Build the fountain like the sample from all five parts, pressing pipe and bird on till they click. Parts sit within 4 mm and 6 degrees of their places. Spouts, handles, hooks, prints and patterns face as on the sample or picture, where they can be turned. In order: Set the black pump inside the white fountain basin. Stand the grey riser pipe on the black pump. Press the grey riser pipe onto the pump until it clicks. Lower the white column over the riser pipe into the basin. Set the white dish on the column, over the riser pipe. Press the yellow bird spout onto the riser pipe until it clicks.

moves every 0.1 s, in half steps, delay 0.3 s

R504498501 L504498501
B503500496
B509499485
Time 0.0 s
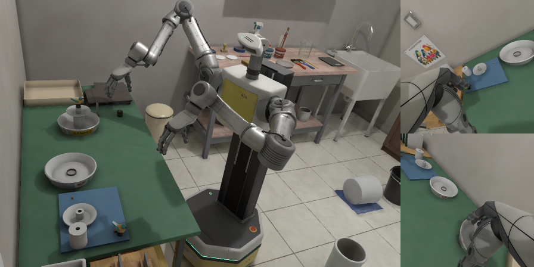C532 R426691635500600500426500433103t509490633i525612635m507613635r489613631e493597714 L500679517500600500574500567104t509510633i525388635m506387635r489387631e590650482

B518498471
B527497457
B534496445
B539495436
B543494430
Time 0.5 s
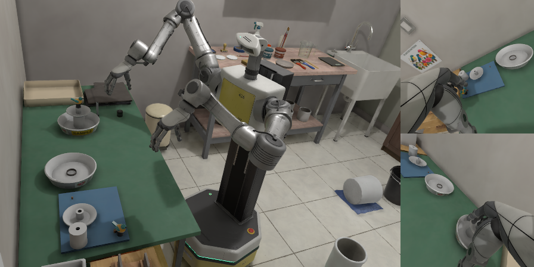C532 R423690643500600500422500437103t509490633i525612635m507613635r489613631e493597716 L490679520500600500578500563104t509510633i525388635m506387635r489387631e580650480

B545493427
B545493427
B543494430
B539495437
B532496447
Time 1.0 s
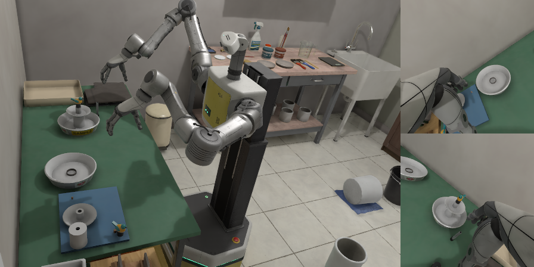C532 R412691673500600500409500459103t509490633i525612635m507613635r489613631e498597727 L446679538500600500591500542104t509510633i525388635m506387635r489387631e526650477

B525497458
B517498472
B508499487
hold
hold
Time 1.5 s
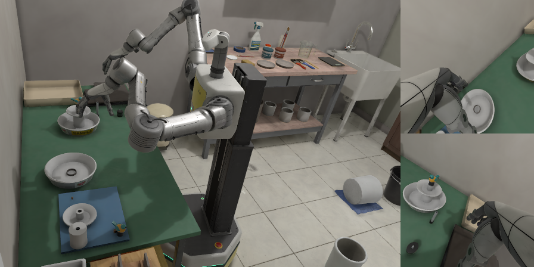C532 R408691700500600500403500478103t509490633i525612635m507613635r489613631e505597735 L415679560501600500597500522104t509510633i525388635m506387635r489387631e478650485

hold
hold
hold
hold
hold
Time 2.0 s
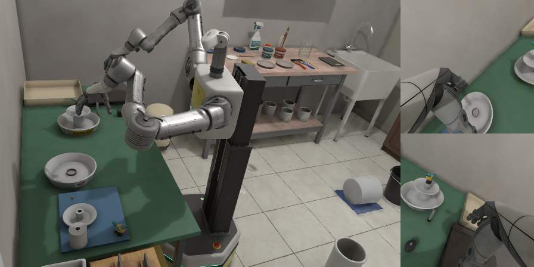C532 R409690701500600500402500479103t509490633i525612635m507613635r489613631e506597736 L414679562500600500598500521104t509510633i525388635m506387635r489387631e473650487

hold
hold
hold
Li499500500m500504500
Li497500500m499525496r499517501
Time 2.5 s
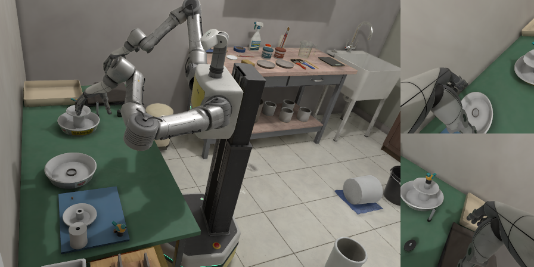C532 R409691701500600500402500479103t509490633i525612635m507613635r489613631e506597736 L413679562500600500598500521104t509510633i525388635m506387635r489387631e473650487

Li494500500m499554477r499546491
Li493500500m500557458r500566460
Lm501535454r501549443
Lm501513471r502522452
hold
Lm500502494
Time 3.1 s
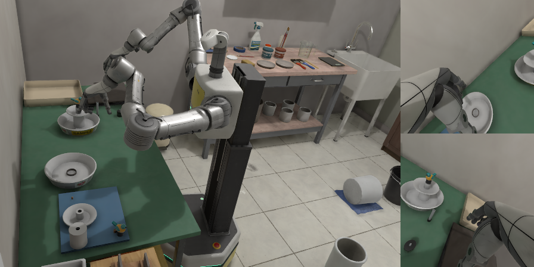C532 R408691701500600500402500479103t509490633i525612635m507613635r489613631e506597736 L413679562500600500598500521077t509510633i518388634m505447604r488448607e473650487

Lt500497501i499501501r500500498
L504504511t501494501i499505501
L505512527500502500500t501491501i499508501m500500499
L505522554500508500500t502490500i500509500
L504532578500514500500t501491500i500510500
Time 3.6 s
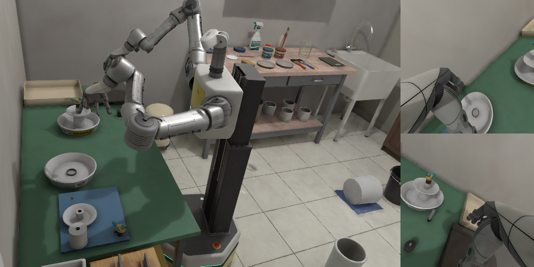C532 R408691701500600500402500479103t509490633i525612635m507613635r489613631e506597736 L413679562500600500598500521071t509509633i516390635m506453581r489457572e473650487

L505540594500522500500t501491500i500510500
L508542601500528500500t501491500i500510500
L508542601502530500500t501490500i500510500
L508544601502530500500t501492500i500503500e465526561
L508544601502532502500t500498500i500503500
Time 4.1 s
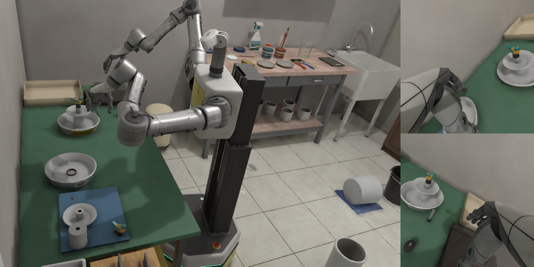C532 R408691702500600500402500479103t509490633i525612635m507613635r489613631e506597736 L414687581501600499600499509048t511494634i516406636m506453580r489457571e464654497

L508542601502532502500t499502500i500501500
L508542601502532500500t500497499i501507499m500500499r500499499
L508544603502532500500t500502500i500501500m500499500r500499500
L506544601502530500500t500499500m501500500
L506544601502530500500t500499500m500500501e483528572
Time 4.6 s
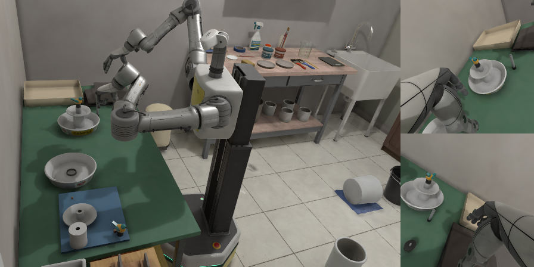C532 R408691702500600500402500479103t509490633i525612635m507613635r489613631e506597736 L416699609500600499598499480038t512487634i516413636m506453580r489457571e455661514

L508542601502532500500e485522572
L508542603504532503500e489524573
L506542601504530503500
L506540601502530500500
L506544601502532500500
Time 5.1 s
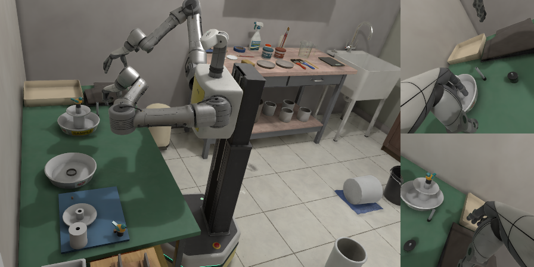C532 R408691702500600500402500479103t509490633i525612635m507613635r489613631e506597736 L417712637501600499588499452035t513485634i516414636m507453581r489456571e449668534

L506544601504532503500
L505544596504524503500
L504544588502516500500e509508583
L505540564502510500500e505486562
L502532535e501478537
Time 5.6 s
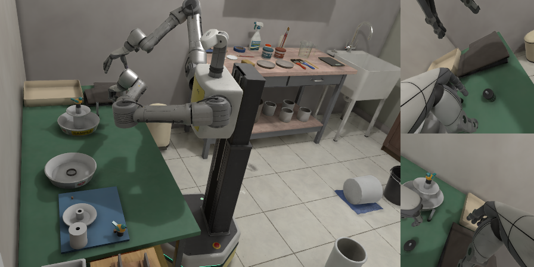C532 R408691702500600500402500479103t509490633i525612635m507613635r489613631e506597736 L418724664500600499571499430035t513485634i516414636m506453581r489456571e448674556

L500518512e501488516
hold
hold
hold
hold
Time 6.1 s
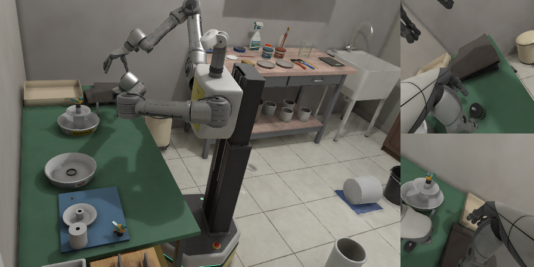C532 R408690701500600500402500479103t509490633i525612635m507613635r489613631e506597736 L419732677500600500567499426035t513485634i516414636m506453581r489456571e449672570

hold
hold
L503496496
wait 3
L502508498t500498500i500503500e501500504
L500520498t501496500i500505500e501496506
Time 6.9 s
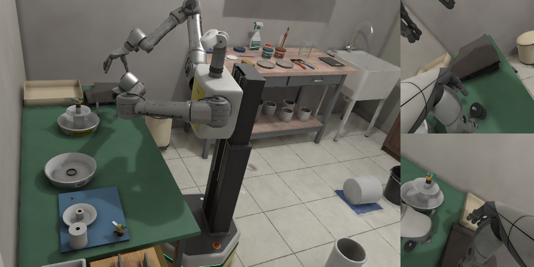C532 R408691702500600500402500479103t509490633i525612635m507613635r489613631e506597736 L419732677500600500567500426035t513485634i516414636m506453581r489456571e449672569

L500530498i500505500e501492508
L503536496t500497500i500506500e500490510
L503532496t500497500i500506500e500492510
L502524498i500506499e502498511
L502512498t501497500i500506499e503504507
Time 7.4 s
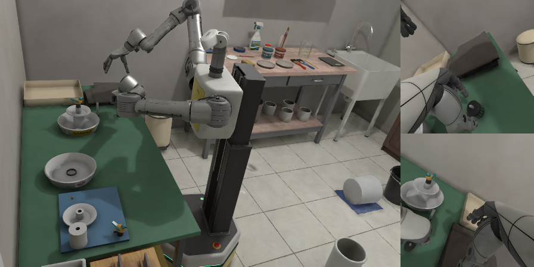C532 R408691702500600500402500479103t509490633i525612635m507613635r489613631e506597736 L418737676500600500567500426029t513481634i516418636m506453581r489456571e449671570

L502504498t501496500i500506500e501500504
Lt501496500i500504500e501504504
Lt501496500i500504500
Lt501496500i500505500
Lt500498500i500502500m500500499
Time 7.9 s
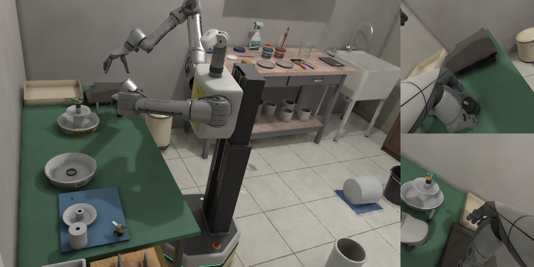C532 R408691702500600500402500479103t509490633i525612635m507613635r489613631e506597736 L418742676500600500567500426021t514477634i517427635m507453581r489456571e449670571

Lt500494499i500506498m500500498r500500498
Lt501489498i502511497m500500496r500500497
Lt501487497i502512496r500500497
Lt501486497i502513497m500500497r500500497
L502494498t501486497m500500497r500500497
L502486498t501486497m500500497r500500497
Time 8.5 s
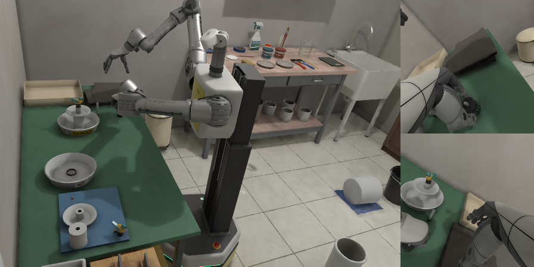C532 R408691702500600500402500479103t509490633i525612635m507613635r489613631e505597737 L418742676500600500567500426018t514475634i517429635m507453579r489456570e449671571

L501476494t501486497i501514496m500500497r500500497
L498462477t501485497m500500497r500499497
L494452454t501485497m500500497r500499497
L491452427t501485497m500500497r500499497e488460433
L486456408t501485497m500500497e491460413
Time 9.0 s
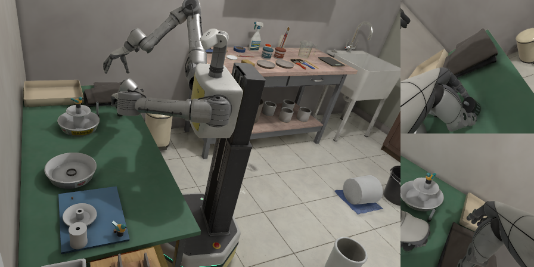C532 R408691702500600500402500479103t509490633i525612635m507613635r489613631e505597736 L418740676500600500567500426017t514474634i517430635m507453574r489456565e449669570

L486462398t501486497m500499497r500499498e494464409
L485466394t501486497e501466405
L485470394t501486497m500499499e507468406
L485472394t500485497e513470407
L485478392t500485497e518474412
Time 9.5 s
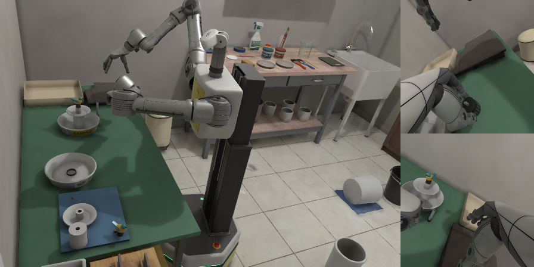C532 R408691701500600500402500479103t509490633i525612635m507613635r489613631e506597736 L415729657500600500567501426017t514474634i516430635m507453569r489454561e447660551

L483482391t500486497e522478411
L483484389t500486497e528474412
L483488391t500485497e531474418
L483492391t500485497e534478423
L483490391t500485496e537476428
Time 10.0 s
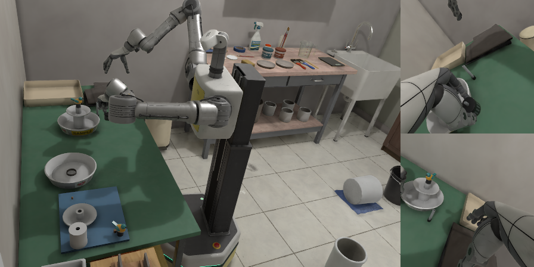C532 R408691701500600500402500479103t509490633i525612635m507613635r489613631e506597736 L410723629500600500567501426017t514474634i516430635m507452568r489454560e451653525

L483494389t500486496e541474430
L483494391t500486496
L485496392t500486497
L485498394t500486497
L483498391t500486497
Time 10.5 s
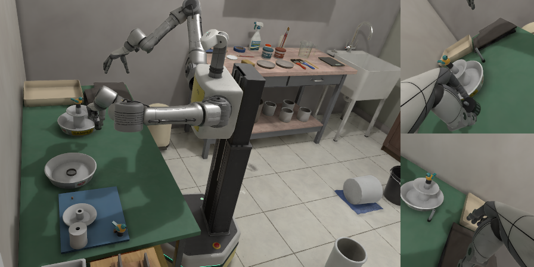C532 R408691701500600500402500479103t509490633i525612635m507613635r489613631e506597736 L405721600500600500567500426017t515474634i516430635m507452568r489454560e461647503

L483498391t500485497
L483498391t500485497e537480464
L485500392t500486497e534486468
L485502394t500486497e532498469
L485506394t499486497e530510471
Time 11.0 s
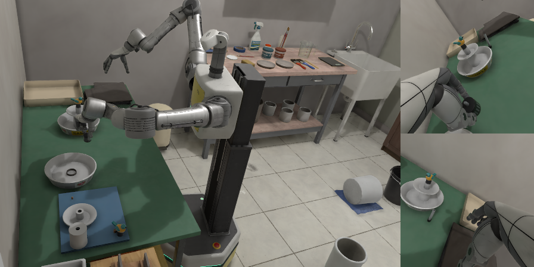C532 R408691701500600500402500479103t509490633i525612635m507613635r489613631e506597736 L400720571500600500567500426017t515474634i516430635m507452568r489454560e473642488

L484514399t499486497e525514476
L487524412t499486497
L492530444t499486497
L498530475t499485497
L501518492t499485497
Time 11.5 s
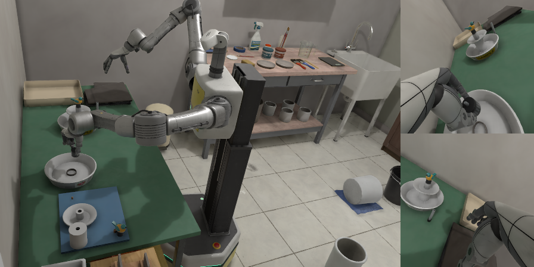C532 R409691701500600500402500479103t509490633i525612635m507613635r489613631e506597736 L395722543500600501567500426017t514474634i516430635m507452568r489454560e482642480

L502504498t499485497
Lt499486497
Lt499486497
Lt499486497
Lt499486496
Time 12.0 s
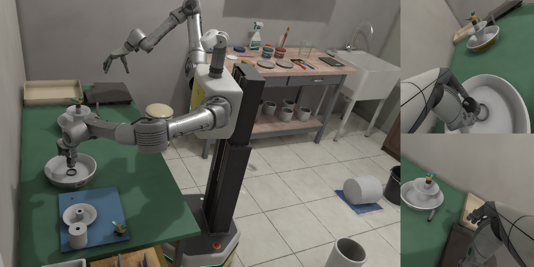C532 R408691701500600500402500479103t509490633i525612635m507613635r489613631e506597736 L394728535500600500567500426017t514474634i516430635m507452568r489454560e483646478

L502498500t499486496
Lt499486497
Lt499486497
L502498500t499486497
Lt499485497
Lt499485497
L502504500t498486497
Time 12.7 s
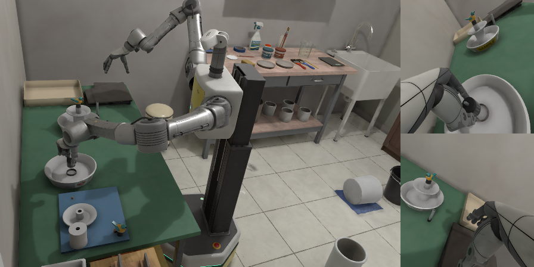C532 R408691701500600500402500479103t509490633i525612635m507613635r489613631e506597736 L394728535500600500567500426017t514474634i516430635m507452568r489454560e483646478

L501516504t498486497
L501528504t498486497
L502538500t498486497
L502536498t498485497i503514496
L502526500t498485497
L502518500502500500500t498485497e491510506
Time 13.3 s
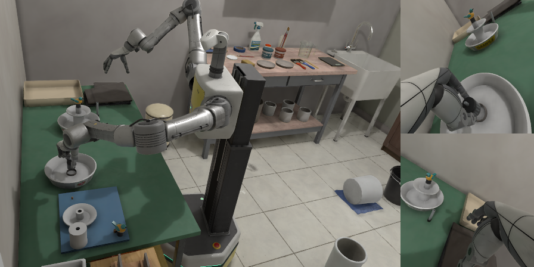C532 R408691701500600500402500479103t509490633i525612635m507613635r489613631e506597736 L394733536500600500567500426017t514474634i516430635m507452568r489454560e482648479

L502512500t498486496
L502506500t498486496
Lt498486496
L504500499t498486497i501514496
Lt498485497
